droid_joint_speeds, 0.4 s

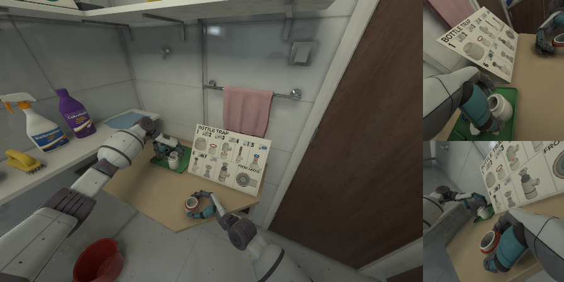R joints 33 24 -44 110 -143 23 -115, 573 150 27, -3 95 -31, 100 2 -1, 67, tips 22 14 153, 30 101 154, 6 102 155. L joints 72 36 -29 66 79 -84 -63, 835 341 78, 0 0 -100, -34 94 0, 74, tips 21 -10 154, 34 -105 155, 9 -105 155. Torso joints 464. Base. Camera 212 12 660, 81 11 -57, 14 -99 0

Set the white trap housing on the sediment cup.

[0.00, 0.00, 0.00, 0.00, 0.00, 0.00, 0.00, 0.60, 0.000, 0.013, 0.000, 0.000, -0.010, 0.001, 0.000, -0.012, 0.000, -0.01, -0.01, 0.00, -0.02, 0.00, 0.02, -0.02, 0.37, 0.000, 0.000, 0.000, 0.000, 0.000, 0.000, 0.000, 0.000, 0.000, 0.000, 0.000, 0.000, 0.000]
